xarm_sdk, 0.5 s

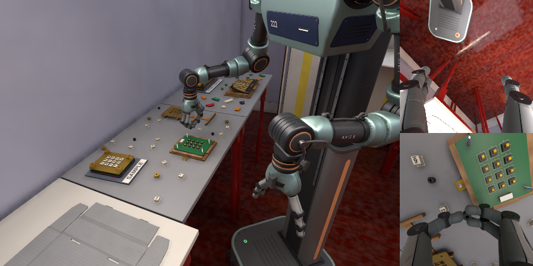R 339 -346 58, 0 0 -100, 88 48 0, 3, tips 0 -13 129, 12 6 130, -12 7 131. L 263 249 115, 0 0 -100, -21 98 0, 126, tips 0 75 145, 12 -74 147, -12 -74 147. Base. Camera 546 602 621, -21 -82 -53, -96 28 -6
right.set_servo_cartesian([338.8, -346.1, 57.9, 179.8, 0.1, 118.7])
right.set_gripper_position(17)
right.move_thumb(0.0, -12.9, 129.3)
right.move_index(11.5, 6.0, 130.2)
right.move_middle(-11.5, 7.5, 130.7)
left.set_servo_cartesian([262.7, 248.9, 115.5, 179.8, 0.0, -167.8])
left.set_gripper_position(850)
left.move_thumb(0.0, 75.1, 145.4)
left.move_index(11.5, -74.1, 146.5)
left.move_middle(-11.5, -74.1, 146.5)
base.move(0.0, 0.0, 0.0)

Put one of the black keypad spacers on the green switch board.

right.set_servo_cartesian([295.2, -246.5, 60.2, 180.1, -0.2, 137.5])
right.set_gripper_position(0)
right.move_thumb(0.0, -9.9, 128.3)
right.move_index(11.5, 4.4, 129.3)
right.move_middle(-11.5, 4.7, 129.2)
left.set_servo_cartesian([262.2, 250.5, 115.2, 179.9, 0.0, -167.8])
base.move(0.0, 0.2, 0.0)
